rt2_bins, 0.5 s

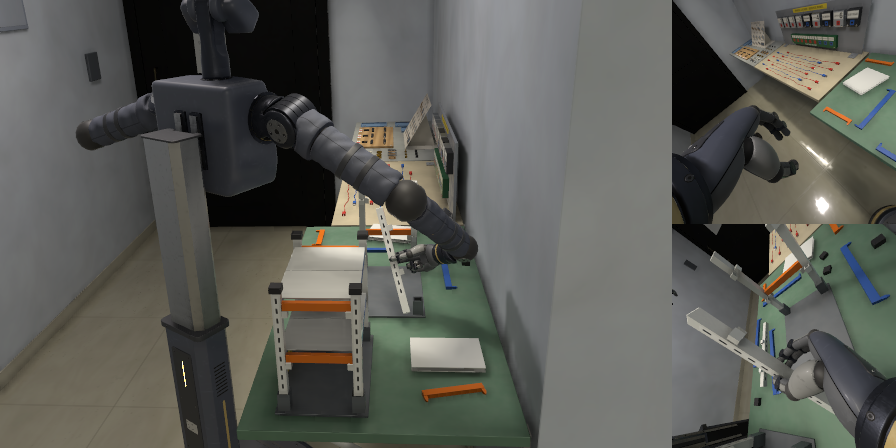R 355 -326 181, -54 81 -25, 82 42 -40, 15, tips 16 33 124, 24 63 125, 6 63 125, -10 43 56, -22 42 51. L 408 422 386, 8 -25 -97, -98 -22 -3, 40, tips 15 -19 125, 24 -74 125, 6 -75 125, -10 -40 66, -22 -39 60. Base. Camera -971 -1202 903, 72 59 -36, 62 -78 -4

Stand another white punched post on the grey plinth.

0 94 175 155 191 99 135 254 127 128 129 128 128 128 128 128 128 128 128 128 128 128 128 128 128 128 128 128 128 148 128 128 128 128 128 128 128 128 128 128 128 128 128 128 128 128 128 128
